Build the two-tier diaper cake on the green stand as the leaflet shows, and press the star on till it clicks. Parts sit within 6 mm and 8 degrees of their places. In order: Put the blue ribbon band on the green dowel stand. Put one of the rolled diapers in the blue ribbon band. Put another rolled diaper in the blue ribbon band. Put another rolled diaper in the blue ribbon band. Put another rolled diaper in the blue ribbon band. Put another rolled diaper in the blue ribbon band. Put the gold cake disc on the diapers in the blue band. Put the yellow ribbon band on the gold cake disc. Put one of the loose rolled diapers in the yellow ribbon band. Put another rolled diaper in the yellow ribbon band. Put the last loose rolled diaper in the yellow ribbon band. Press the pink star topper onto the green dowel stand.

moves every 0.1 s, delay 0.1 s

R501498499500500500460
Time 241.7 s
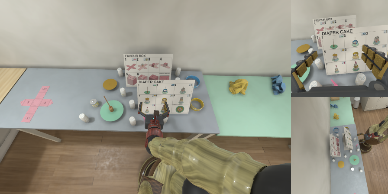C559 R516655335502537593600503497132e548536236

R504491501501501502460
R510479505503504505460
R517466508505506509500
R523458511506509511500
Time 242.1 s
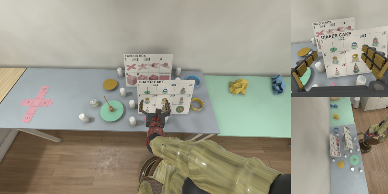C559 R518650337503535593599508494130e551536234

R527454513507510512460
R530453514508511513460
R533454514508512514460
R535456514507512514460
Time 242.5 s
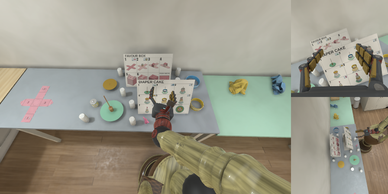C559 R529632343511527596595527482097e560534223

R537459513507513514460
R539462512507513514460
R540467512506513514460
R541471512505513514466
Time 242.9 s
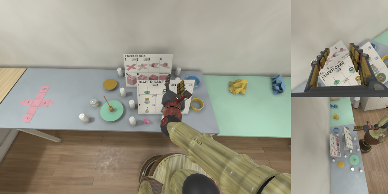C559 R544616349522522595583548470061e563533212

R542475512505513514500
R543479511505513515500
R542484510504513515500
R541488510503512515500
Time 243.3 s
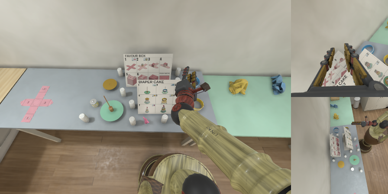C559 R561607355534522591564566460031e561533208

R541493511503512516500
R540497512503512516500
R537502512502511516500
R535506512502510517500
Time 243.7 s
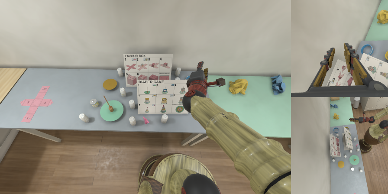C559 R577605361543528586541579454031e557533210

R534509512502510517500
R532512512502510517500
R530514513502510517500
R528516514502509517500
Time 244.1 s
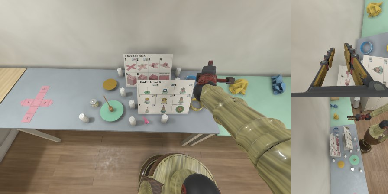C559 R591609367546537581514587453031e554532218

R526517515502509518500
R524518515503509518500
R523519515503508518500
R522519516503508517500
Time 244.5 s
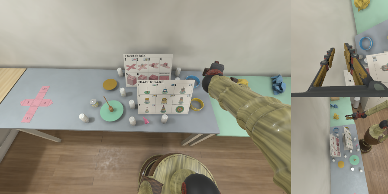C559 R601617373545546576485588455031e554532229

R520518517503508518500
R518518518503508518500
R518518519503507518500
R517518519504507517500
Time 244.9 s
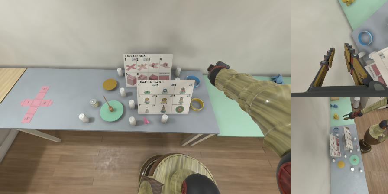C559 R609625381541554573458583462031e557533241

R517519519504507517500
R516521519503507518500
R515523521503507518500
R514525522503507518500
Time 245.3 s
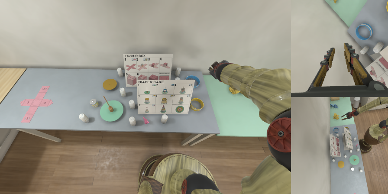C559 R615634390534561572435570471031e562535254

R513527522503507518500
R513529521503507518500
R513533521503507518500
R513537522502507518500
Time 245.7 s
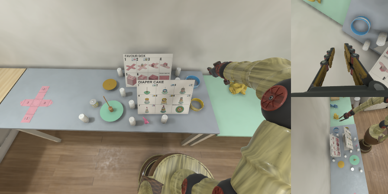C559 R620647400525566571416551481031e570538269

R512542522501507518500
R512546522501507517500
R511549520500507516500
R510550518500506515500
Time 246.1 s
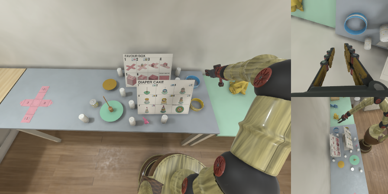C559 R625665409514571569405528491031e580545286

R510551516500506514500e525540537
R509553514500505512500e523543535
R508550512499504510500e521542532
R507545510499504509500e519540528
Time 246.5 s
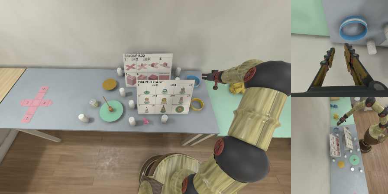C559 R629687416506574567400509498031e590559300

R506539507500503507500
R504530505500502505500
R502517503
R500506500
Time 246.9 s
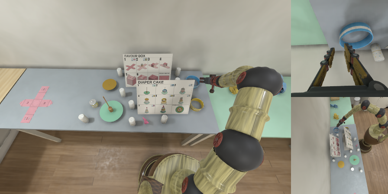C559 R631703419501575566400500503031e596572308

hold
hold
R499498499
hold
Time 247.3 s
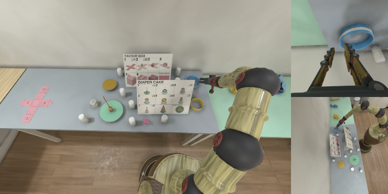C559 R631704420502575566400500502031e596574309

hold
R499498498
R498497498
hold
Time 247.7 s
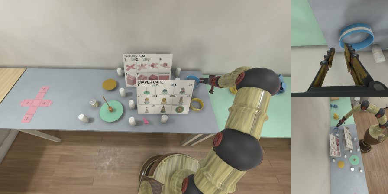C559 R631704420502575566400500502031e596574309

hold
hold
R499507503
R498514509
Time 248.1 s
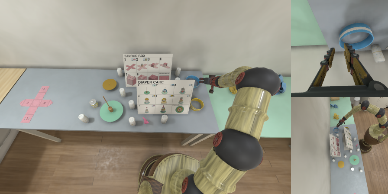C559 R631703420502575566400500502031e596574309

R497521512
R497520514
R498518512
R499514511501501500469
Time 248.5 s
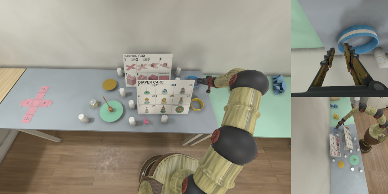C559 R630712425501575566400500502031e597581314

R500512510
R500510508500500500500
R500506504
hold
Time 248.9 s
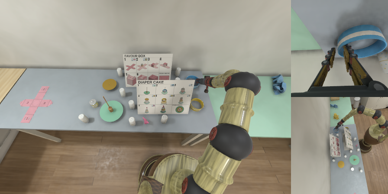C559 R630718430502576566400500503023e597588318

hold
hold
hold
R499499499
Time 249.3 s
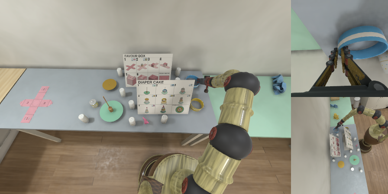C559 R630718430502575566400500503008e597589318

hold
hold
hold
hold
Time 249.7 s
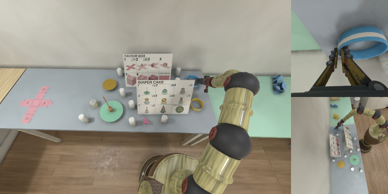C559 R630718430502575566400500503007e597589318

hold
R499498497
hold
R500498497
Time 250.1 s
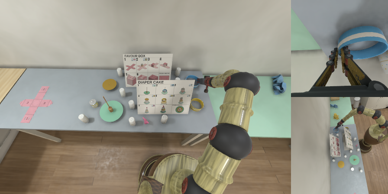C559 R630718430502575566400500503007e597589318

hold
hold
R499498498
R498491498
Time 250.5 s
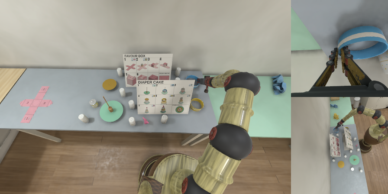C559 R630718430502575566400500503007e597589318

R496480497501500500500
R491465497502500500500
R485455495504500501500
R481448496505500501500
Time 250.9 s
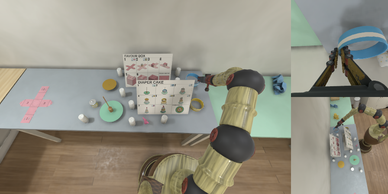C559 R628709429502574567400500503007e595583315

R480446496505500501500
R480446497506500501500
R480446497506501501500
R479447497507501501500
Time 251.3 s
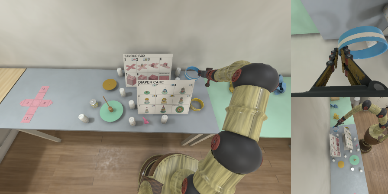C559 R620687429501568573400498503007e589568308

R478445497508501500500
R478446496508501500500
R478445496508502500500
R479446495509502501500
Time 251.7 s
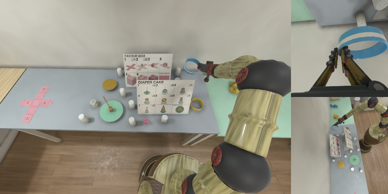C559 R611665428503560580400498505007e581556297

R480446494509502501500
R480446493509503500500
R480445492509504500500
R479446490510505500500
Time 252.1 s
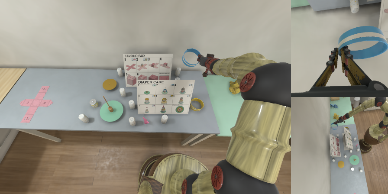C559 R603643426507549587401497509007e573547285

R479447487510505500500
R480451485509506500500
R484456485507506500500
R485462485506506500500
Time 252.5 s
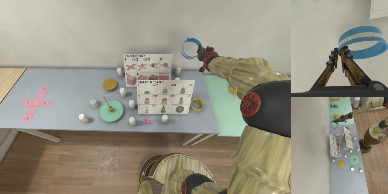C559 R595622421514537592402495517007e565543270

R486467485505505500500
R487471484504505501500
R486473483504506501500
R484472480503507501500
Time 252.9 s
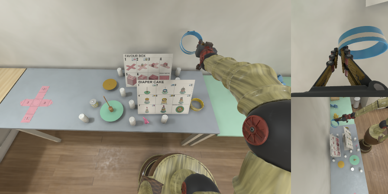C559 R589609416521531593403493524007e560541259

R482472476502507501500e490486479
R480475473501507502500
R477481472500507503500
R475487472498506504500
